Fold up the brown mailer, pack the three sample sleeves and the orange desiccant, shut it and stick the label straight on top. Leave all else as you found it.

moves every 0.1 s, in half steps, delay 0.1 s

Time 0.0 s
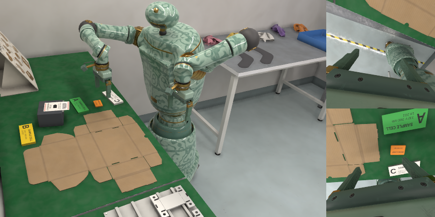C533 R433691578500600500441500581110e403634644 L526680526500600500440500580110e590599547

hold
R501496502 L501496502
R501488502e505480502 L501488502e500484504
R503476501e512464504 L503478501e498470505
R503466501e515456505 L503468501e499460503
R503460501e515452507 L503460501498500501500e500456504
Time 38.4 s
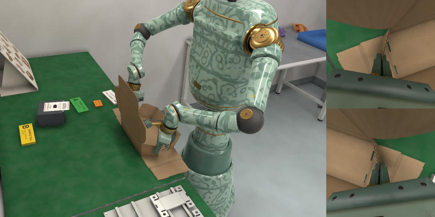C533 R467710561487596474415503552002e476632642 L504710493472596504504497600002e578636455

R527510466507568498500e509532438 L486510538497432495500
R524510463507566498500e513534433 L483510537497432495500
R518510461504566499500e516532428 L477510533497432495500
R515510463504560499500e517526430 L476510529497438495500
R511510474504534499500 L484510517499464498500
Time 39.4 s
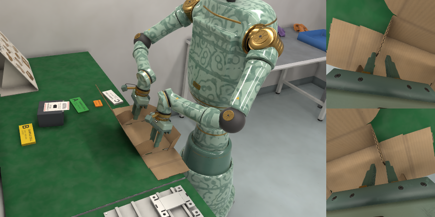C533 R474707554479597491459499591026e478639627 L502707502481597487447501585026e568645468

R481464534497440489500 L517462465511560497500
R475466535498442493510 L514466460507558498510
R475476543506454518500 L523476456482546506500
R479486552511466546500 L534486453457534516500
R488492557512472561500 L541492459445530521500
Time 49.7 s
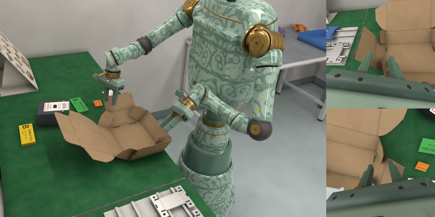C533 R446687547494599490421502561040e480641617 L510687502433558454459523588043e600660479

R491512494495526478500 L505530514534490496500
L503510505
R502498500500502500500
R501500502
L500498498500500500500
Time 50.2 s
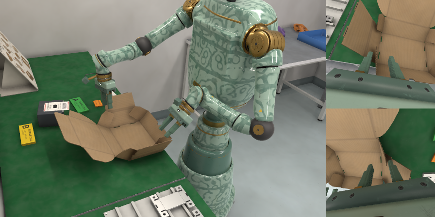C533 R444690545510598485438518576040e480640612 L510695505438571466452500588043e602661480

R498504500500498500500
R493524494497496495500
R488548489493494488500
R487558486492494484500
R486556488494494484460
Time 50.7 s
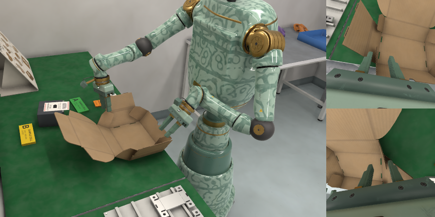C533 R443696544516597483437523574040e481640609 L510694505438571466452500588043e602661480

R491532494
R499510498498498500500
hold
hold
hold
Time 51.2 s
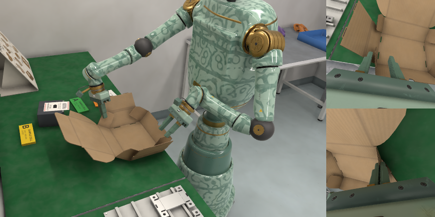C533 R441704542523595480437530571002e481637601 L510694505438571466452500588043e602661480

R500498500501502502500
R508498502500506516500
R517496504499512531500
R526496504499516537500
R530498503498520543500
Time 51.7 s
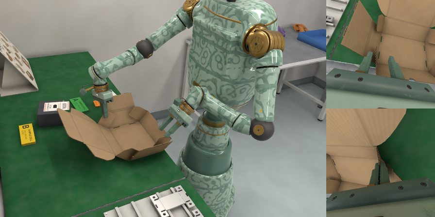C533 R443703542510597480438522575002e483643609 L510694505438571466452500588043e602661480

R533500502496524550500
R535504500491526551500
R533506502488526549500
R530508505482518547500
R525512508479508544500
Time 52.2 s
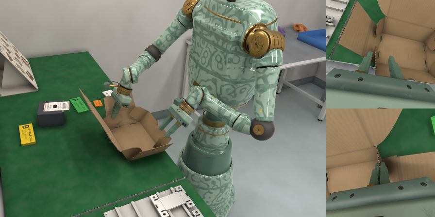C533 R451704543461589478452501588002e494655624 L510694505438571466452500588043e602661480

R522514512477502544500
R520514511477498542500
R515510506485498525500
hold
hold
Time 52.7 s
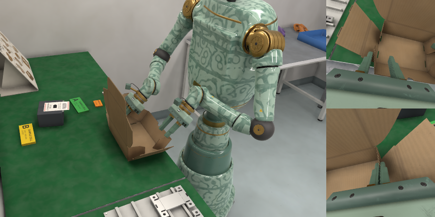C533 R456707545432564465454500589002e505660635 L510694505438571466452500588043e602661480

hold
L484522492500502500500
L468544480e473492483
L463552476e469492484
L463550476500502500494
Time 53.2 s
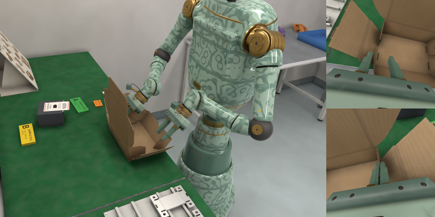C533 R457707545432564465454500589002e505661635 L507699503438570466453500588043e599660479

L464546481
L465540483500502500494
L467526485
L470512486
L474506487
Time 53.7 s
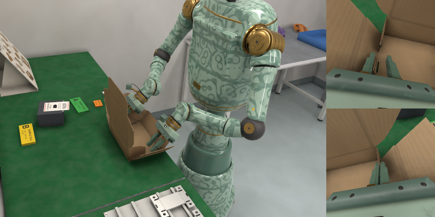C533 R457707545432564465454500589002e505661635 L496711497437570467454501589030e591660478

L472506487500500500496
L473508485
L473510485e476494496
L475514485
L478514488
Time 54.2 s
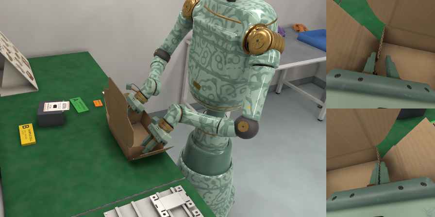C533 R457707546432564465454500589002e505661635 L489712494438571467454501589026e585659478

L487510493
hold
L502504499500500502474
hold
hold
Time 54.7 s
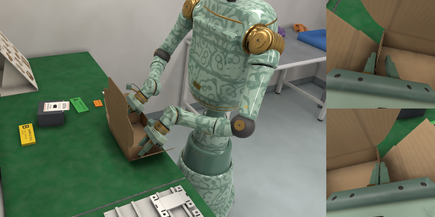C533 R457707546432564465454500589002e505661635 L485713492438571467454500589012e582658478

hold
hold
L500504508
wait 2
R500500498498498501520
hold
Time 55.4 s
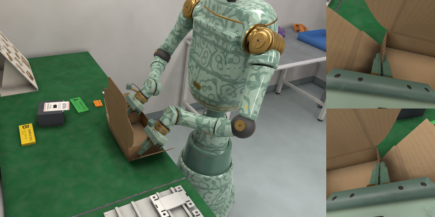C533 R457707546432564466455500589002e505661635 L486713491438571466452500588002e582658478

hold
hold
R514482510
R541454527e512498534
R550436546503500486492e507492547
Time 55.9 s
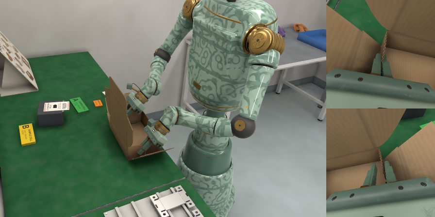C533 R458705546431563464454500589022e506661637 L485713492438571467453500588002e582658478

R535428560509500465500e490482547
R518430570512498451500e474470547
R507436578511496449500e462456552
R495448585503494453500e462442571
R483464593498494460500
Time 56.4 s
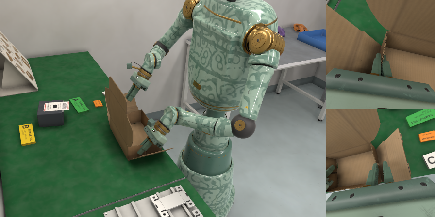C533 R466687563455584468454509589014e502654651 L485713492438571467453500588002e582658478

R473494592492496467500
R462528579485498478500
R464560555485500486500
R482584522491500494500
R499572487496500499506
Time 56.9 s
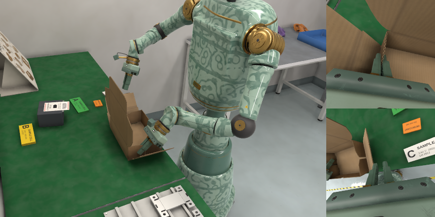C533 R459689584479589459456529585014e501638672 L485713492438571467453500589002e582658478

R509528455
R510492436500500500512
R509480432502500499500
R504480433503498497504
R502480433503498495500e478526431
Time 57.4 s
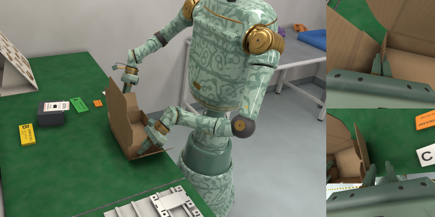C533 R460696573481588458457531585026e502648662 L485713492438571467453500588002e582658478

R502484433504498493500
R503492431504496491500
R508504436504496491506
R514518444504498493500
R517528457505498497500
